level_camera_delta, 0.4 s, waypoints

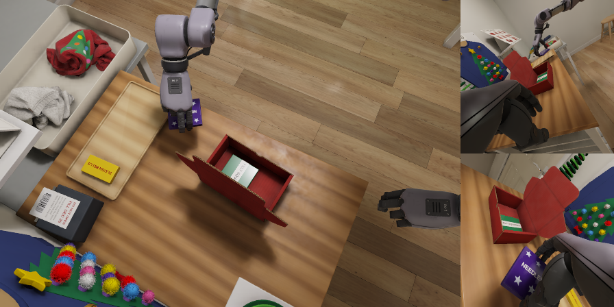R -153 775 397, -14 99 -5, 12 -3 -99, 77, tips 14 -2 124, 24 90 125, 5 90 125, -12 43 56, -28 40 51. L 356 737 130, -14 99 2, 97 14 -18, 31, tips 15 -23 125, 23 -70 125, 5 -70 125, -11 -40 66, -27 -38 59. Base. Camera 890, -3 94 34, 100 3 0

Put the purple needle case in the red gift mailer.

R571499443500451499485t501515501i500493500m500492499r500499500l500499500 L500500500t500500500i500500500m500501500r500500501l500500500
